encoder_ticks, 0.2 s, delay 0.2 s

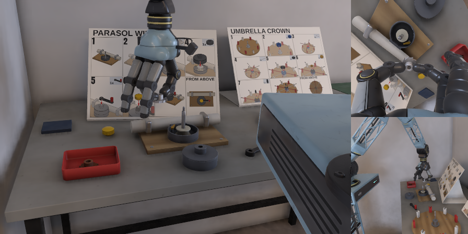R joints -8 40 41 112 -39 42 -73, 528 394 897, 1 1 -100, -83 56 0, 15, tips 0 -21 157, 30 95 176, 0 17 159, -30 95 176. Torso joints 488. Camera -230 354 1139, 93 -1 -36, 0 -100 2
1953,2502,2515,3321,1604,2527,1215,15,0,-21,157,30,95,176,0,17,159,-30,95,176,488

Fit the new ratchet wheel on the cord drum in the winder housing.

1998,2454,2494,3394,1632,2486,1270,1,0,-18,155,30,95,176,0,11,157,-30,96,176,488
